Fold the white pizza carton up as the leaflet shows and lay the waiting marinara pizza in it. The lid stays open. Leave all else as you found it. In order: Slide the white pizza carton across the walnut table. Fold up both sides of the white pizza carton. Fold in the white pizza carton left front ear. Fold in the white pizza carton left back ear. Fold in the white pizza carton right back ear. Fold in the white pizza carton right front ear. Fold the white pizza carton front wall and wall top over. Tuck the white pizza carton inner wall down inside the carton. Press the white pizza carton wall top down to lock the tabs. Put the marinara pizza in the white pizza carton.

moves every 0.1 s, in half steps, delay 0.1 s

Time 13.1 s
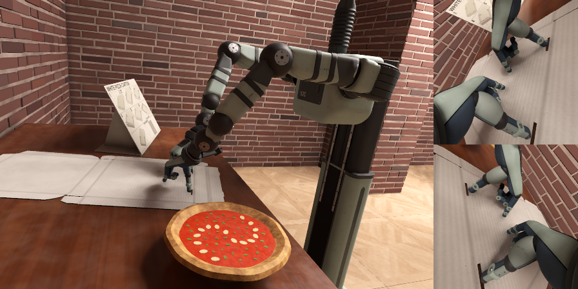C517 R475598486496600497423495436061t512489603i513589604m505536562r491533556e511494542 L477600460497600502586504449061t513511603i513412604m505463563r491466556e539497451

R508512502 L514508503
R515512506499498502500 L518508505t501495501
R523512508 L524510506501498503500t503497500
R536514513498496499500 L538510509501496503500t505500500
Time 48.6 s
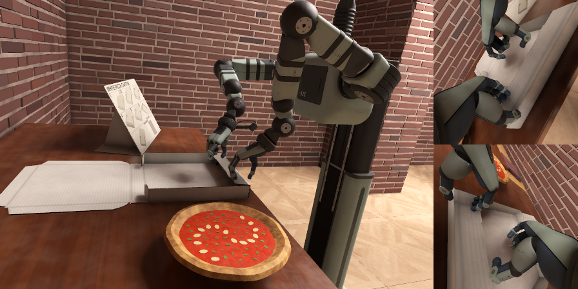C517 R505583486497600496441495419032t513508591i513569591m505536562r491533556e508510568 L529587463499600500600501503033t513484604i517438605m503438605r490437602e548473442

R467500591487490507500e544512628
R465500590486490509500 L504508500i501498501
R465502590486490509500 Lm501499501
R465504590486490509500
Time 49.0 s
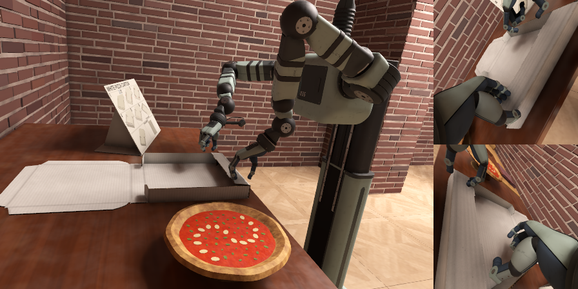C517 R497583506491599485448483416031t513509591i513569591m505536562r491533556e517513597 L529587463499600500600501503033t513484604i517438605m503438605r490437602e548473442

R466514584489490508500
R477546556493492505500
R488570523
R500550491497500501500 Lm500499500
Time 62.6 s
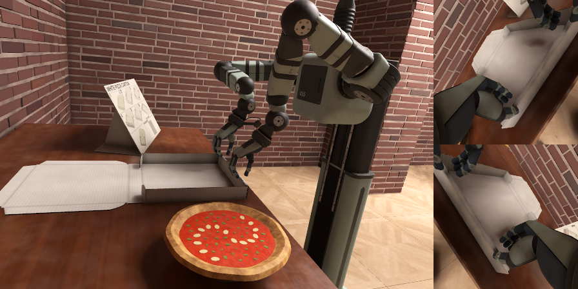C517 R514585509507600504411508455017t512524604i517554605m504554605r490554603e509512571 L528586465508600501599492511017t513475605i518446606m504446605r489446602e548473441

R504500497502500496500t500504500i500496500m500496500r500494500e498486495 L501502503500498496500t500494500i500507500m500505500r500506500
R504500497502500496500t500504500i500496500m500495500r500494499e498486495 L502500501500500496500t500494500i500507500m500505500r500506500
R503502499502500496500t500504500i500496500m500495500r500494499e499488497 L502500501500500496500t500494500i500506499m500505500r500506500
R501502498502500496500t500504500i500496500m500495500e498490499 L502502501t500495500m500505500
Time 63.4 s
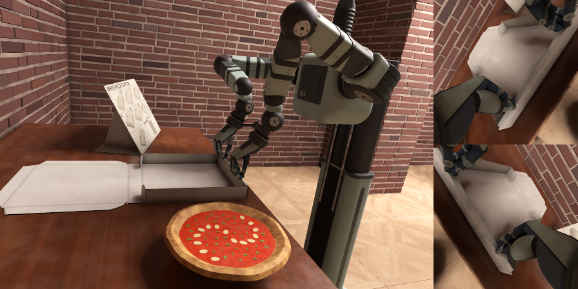C517 R514587508512599506411513455000t513534604i518544605m503542605r490542602e508507569 L528588466513599502598487512000t511466605i518460605m503456605r489457602e548474441

R506520501e498508499 L509524500t502491497i500499500m500501500
R508520502t501507497i500498498e499516502 L511526501t503482494i500503499m500503499
R508520502t501508497i500497498m501500500 Lt504474489i499507497m500506498
R508522502t501510496 Lt504477491i499505497m500504498
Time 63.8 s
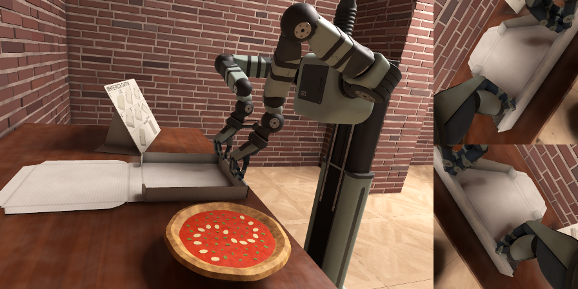C517 R514588508511599506411513455000t512533604i517543605m503540604r490539602e508506568 L527589466512599502599488512000t510468605i517463603m503457604r489458602e547475440

L511526501t507465480i498515491m501506496r500504500
Lt507465481
hold
Rt501512496i500495498m500498500 Lt507469484i498512493m500507497
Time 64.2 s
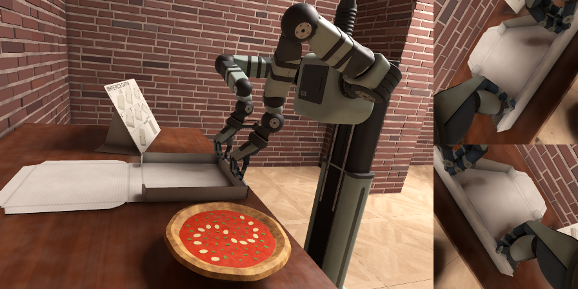C517 R514588508512599506411513456000t513534604i518543604m504541604r490539602e508506568 L527589467512599502599488512000t509466605i517464603m504458604r489460603e547475440

Lt506474488i499509495m499506498
Rt501514495i499494498m500497500 Lt505479491i499506497m499505499
R504514500501498498500i499494497m500497499 L505516496502500496500t505483493i499504498m500503499r501502499
R494482494500496500500t501507497i500500499m500503501r499506501 L487474491509490496500t505491496i500497501m500498500r500497500
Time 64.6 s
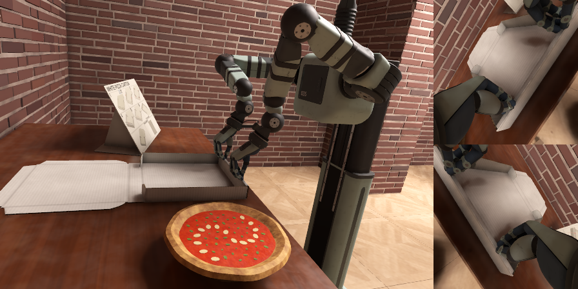C517 R514588508511599506411513456000t513534604i518543605m504541604r490539602e508506568 L528589467513599501599487512000t508464604i517465602m503457604r489461603e547475441

R477446488498490504500t500493500i500511501m499513502r499514501 L467426485520478497500t504507500i501486503m500492501r499488501
R451430485493482510500t500481501i500515501m499518502r499521501 L454404471531462497500t504521501i501476502m500483501r499476501
R437438495489478512500t500480502i500516501m500513500r500515500 L463416450541450495500t504521502m500486501r500482500
R435456531489476512500m500510499r501508499e529506611 L496450416546446495500t502514500i500485500m500489500r501491499
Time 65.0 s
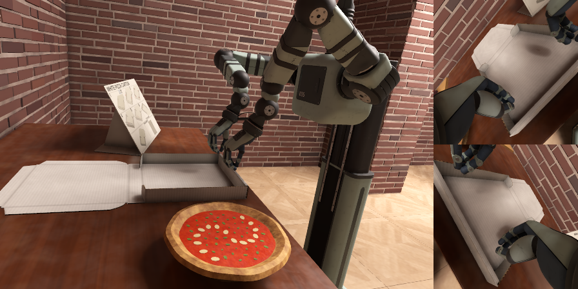C517 R507579506508600505415510448011t513529604i517552605m503552606r489551603e509500573 L521577463514597518595481526006t511470604i517453605m503448605r488450604e557465431

R441472568490478510500r501506499 L533484384547446493500r501495499
R449480586491480509500m500504500 L555502373545448493500e637548360
R456482590493480510500r500503500 L561504374544448494500t500501500
R457484593492480511500 L564504373544446494500
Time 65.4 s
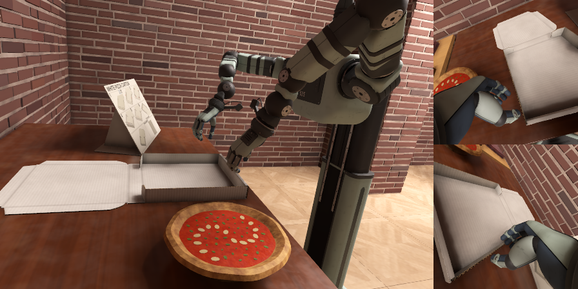C517 R493572518500600498424499435033t513516605i518562606m503562605r490562602e519501600 L524570442504584554577463553033t513483604i517438605m503438605r489438603e582469402

R457484593492480511500 L565506376542448493500
R458486586493482510500 L560508389540452494500
R461488581493484508500 L552508401535458494500e589534491
R470492559495488504500 L550508400535458494500e544486508
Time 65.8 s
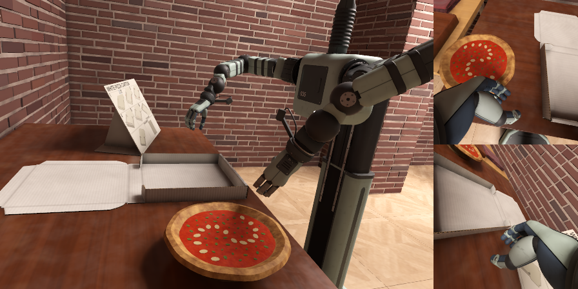C517 R483568538493599491435489425034t513516605i518562606m504563605r489563602e535504619 L537570416480563575551441562034t513484604i517438605m503437605r489437602e617484388

R485498528 L556506387538454493500e518466512
L563506379540452494500e507478508
L566506379540452494500e502498501
R505498498 L565506380540450494500e501520494
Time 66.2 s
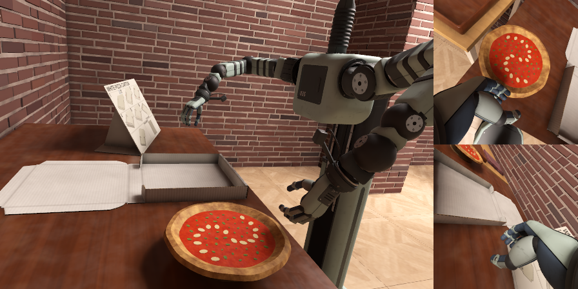C517 R479567546492599489439486422034t513516605i518562606m504563605r489563602e540504622 L548571391456541580528422556034t513484604i517438605m503437605r489437602e623480390

R504498500499500502500 L564506382541450495500e507542488
L549518401542450493500e512560486
L525540432545446493500e508574486
L499560468545444493500e504576488
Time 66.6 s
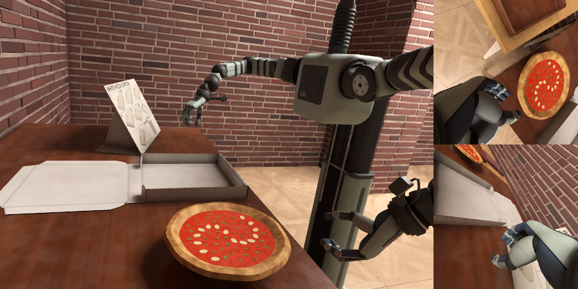C517 R479567545491599489439486422034t513516605i518562606m504563605r489563602e540504622 L560573366429521567506406535034t513484604i517438605m503437605r489437602e625488388

L478572502541448492500e507568495
L471560516530462496500e509556496
L475532516514482499500e511536501
L485510510
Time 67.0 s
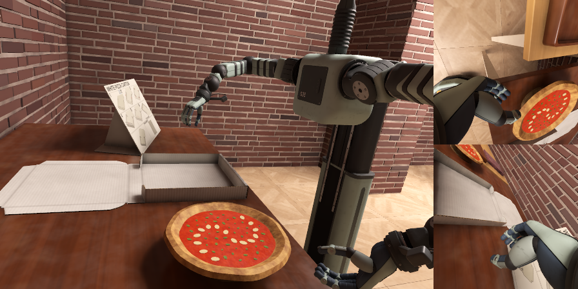C517 R479567545491599489439486422034t513516605i518562606m504563605r489563602e540504622 L557585362410509543494400507034t513484604i517438605m503437605r489437602e626503386

L493502505499500502500
L501500503
L501498503500500500500
hold
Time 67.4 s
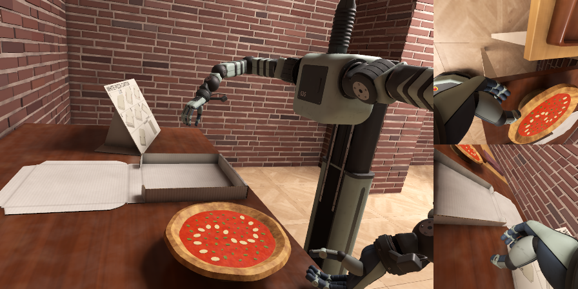C517 R479567545491599489439486422034t513516605i518562606m504563605r489563602e540504622 L554588363408507539494400503034t513484604i517438605m503437605r489437602e628506386

hold
L504498502
hold
R501500503
R500502504
hold
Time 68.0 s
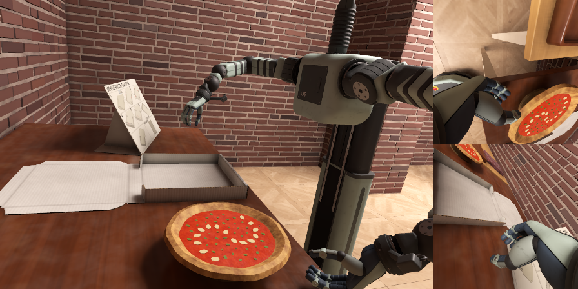C517 R479567545491599489439486422034t513516605i518562606m504563605r489563602e540504622 L554588363408507540494400503034t513484604i517438605m503437605r489437602e627506386

hold
hold
R502498501 L478496515503500506500
L455494528505500512500
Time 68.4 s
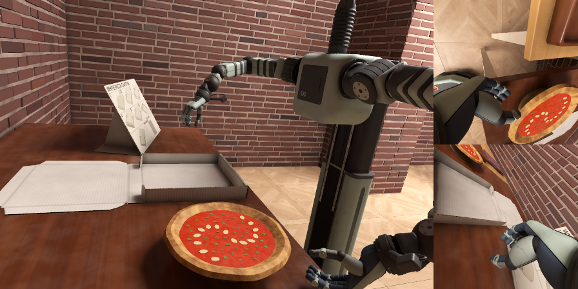C517 R479567546491599489439486422034t513516605i518562606m504563605r489563602e540504622 L554588363408506540494400503034t513484604i517438605m503437605r489437602e627506386

L456496526502500508500
L463496523502500505500
L468498521
L473498517
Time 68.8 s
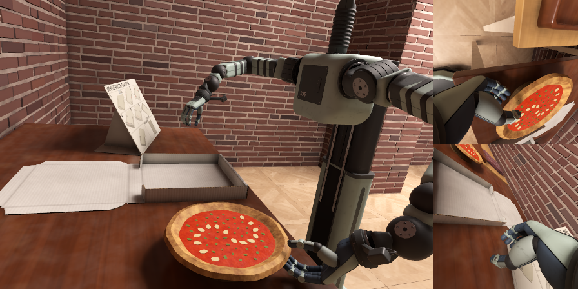C517 R479567546491599489439486422034t513516605i518562606m504563605r489563602e540504622 L544587368408499539501400500034t513484604i517438605m503437605r489437602e632516388

L484498509
L497498505
hold
hold
